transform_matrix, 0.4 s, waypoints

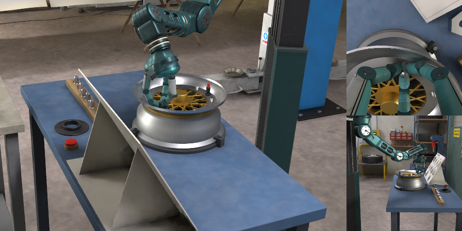R 310 512 127, 0 0 -100, 70 -72 0, 8, tips 0 -12 152, 11 6 152, -11 6 152. Base. Camera 265 2001 813, 1 -90 -44, -100 -3 4
matrix: 0.717 0.697 -0.003 0.310 0.697 -0.718 -0.001 0.512 -0.003 -0.001 -1.000 0.127; gripper: 0.008; thumb: 0.000 -0.012 0.152; index: 0.011 0.006 0.152; middle: -0.011 0.006 0.152
base: 0.000 0.000 0.000

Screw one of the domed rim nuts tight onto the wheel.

matrix: 0.947 0.321 -0.004 0.311 0.321 -0.947 -0.002 0.511 -0.005 0.000 -1.000 0.129; gripper: 0.033; thumb: 0.000 0.018 0.131; index: -0.025 -0.015 0.119; middle: 0.025 -0.014 0.119
